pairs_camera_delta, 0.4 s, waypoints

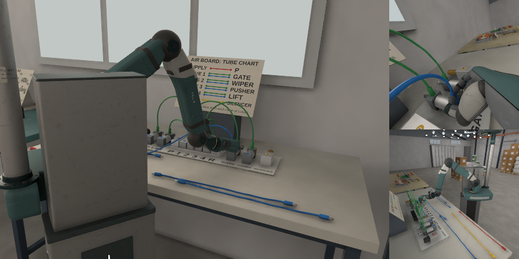R 163 82 1279, 20 26 95, 97 11 -23, 2, tips 19 35 106, 18 58 109, 6 45 63. Base. Camera 502, 4 -96 -29

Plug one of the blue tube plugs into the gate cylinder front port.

position x=-2 y=-1 z=-1 grip=-2 thumb thumb_x=+0 thumb_y=-1 thumb_z=+0 index index_x=+0 index_y=+1 index_z=+0 middle middle_x=+0 middle_y=+0 middle_z=+0 | base forward=+0 left=+0 turn_left=+0.0
